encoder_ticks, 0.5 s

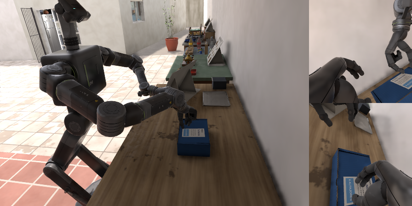R joints 70 28 -80 82 75 -51 -6, 533 -32 125, -1 -1 -100, 53 85 -2, 23, tips 15 28 125, 24 66 125, 6 66 125, -10 40 66, -21 39 59. L joints 51 60 -92 121 128 46 -59, 467 141 172, 67 -37 -64, -64 16 -76, 53, tips 15 -13 124, 24 -81 126, 6 -81 125, -10 -40 66, -21 -39 60. Torso joints 344. Base. Camera 567 -913 664, -18 89 -42, 98 17 -8
2845,2362,1135,2982,2905,1464,1983,23,15,28,125,24,66,125,6,66,125,-10,40,66,-21,39,59,2627,2731,1007,3422,3509,2574,1378,53,15,-13,124,24,-81,126,6,-81,125,-10,-40,66,-21,-39,60,344,0,0,2048

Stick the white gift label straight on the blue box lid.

2851,2498,1170,3131,2898,1464,2046,33,15,21,124,23,72,125,6,72,125,-10,40,66,-21,39,59,2647,2754,1001,3445,3548,2573,1323,64,15,-6,124,24,-87,126,6,-87,125,-10,-40,66,-21,-39,60,344,0,0,2048
